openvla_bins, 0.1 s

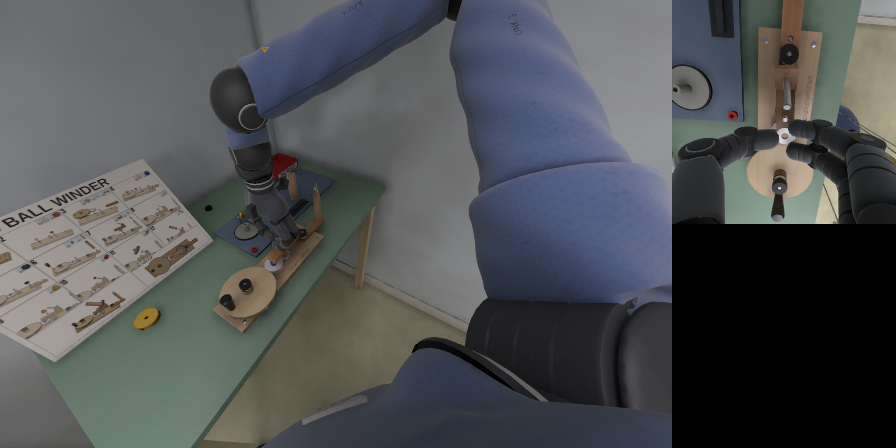R -165 45 618, 0 71 70, 86 35 -36, 9, tips 0 -17 159, 15 14 160, -15 14 160. Base. Camera 577, 0 -71 -70

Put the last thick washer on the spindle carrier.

128 128 128 128 128 128 0 128 128 128 128 128 128 128 128 128 128 128 128
